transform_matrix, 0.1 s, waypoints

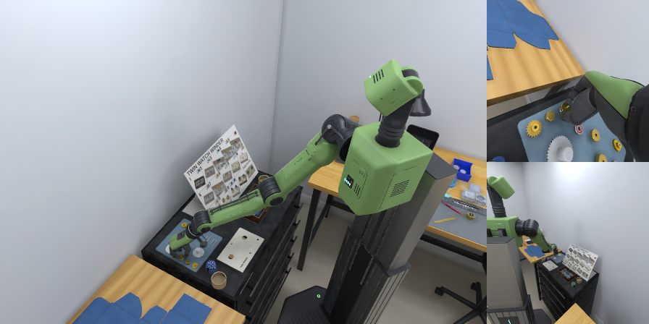R 640 -296 909, -1 0 -100, 95 -31 0, 9, tips 15 30 125, 15 64 125, 7 44 68, -10 40 59. Base. Camera 752 560 2147, -31 -69 -66, -92 40 2
matrix: 0.309 0.951 -0.005 0.640 0.951 -0.309 -0.005 -0.296 -0.006 -0.004 -1.000 0.909; gripper: 0.009; thumb: 0.015 0.030 0.125; index: 0.015 0.064 0.125; middle: 0.007 0.044 0.068; ring: -0.010 0.040 0.059
base: 0.000 0.000 0.000

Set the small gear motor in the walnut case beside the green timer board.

matrix: 0.318 0.948 -0.003 0.640 0.948 -0.318 -0.007 -0.296 -0.008 0.000 -1.000 0.917; gripper: 0.000; thumb: 0.016 0.043 0.121; index: 0.017 0.053 0.122; middle: 0.007 0.044 0.065; ring: -0.010 0.041 0.057
